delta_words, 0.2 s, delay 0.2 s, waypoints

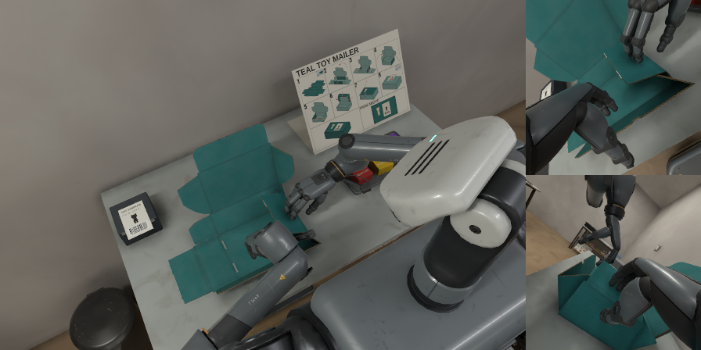R 43 982 617, -42 88 -22, -78 -47 -42, 47, tips 17 15 124, 26 78 125, 6 79 124, -13 40 67. L -48 980 473, 6 98 -20, 47 -20 -86, 74, tips 17 12 122, 26 -78 125, 6 -80 125, -16 -80 121. Base. Camera 1074, -5 79 61, 100 7 0

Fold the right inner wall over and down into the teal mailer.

R down 1 tipaway 0 open 1t500500500i500499500m500499500r500501501 L right 7 up 1 near 24 tipaway 15 cw 1 tipleft 7 close 19t500481501i500501500m500503499r500503500 B500500500
